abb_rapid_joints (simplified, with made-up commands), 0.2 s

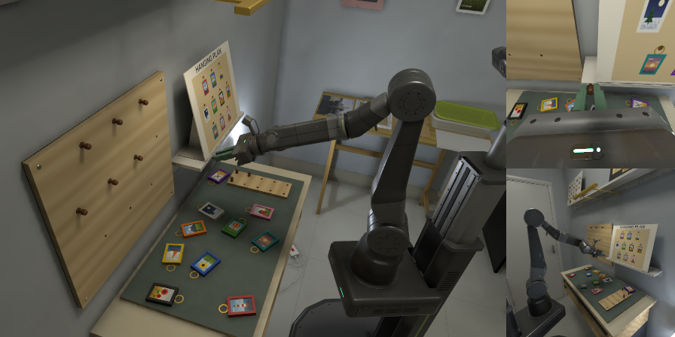R joints 20 15 99 27 6 -31, 565 -237 285, 84 -26 -48, -27 -96 5, 11. Torso joints 419. Base. Camera 574 741 953, -10 -80 -59, -100 8 6
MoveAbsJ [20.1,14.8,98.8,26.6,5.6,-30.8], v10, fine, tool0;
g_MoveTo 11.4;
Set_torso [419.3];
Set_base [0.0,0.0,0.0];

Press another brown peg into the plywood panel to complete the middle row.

MoveAbsJ [15.0,14.1,98.1,35.4,-3.8,-37.2], v300, fine, tool0;
g_MoveTo 0.2;
Set_base [-0.1,0.0,0.0];
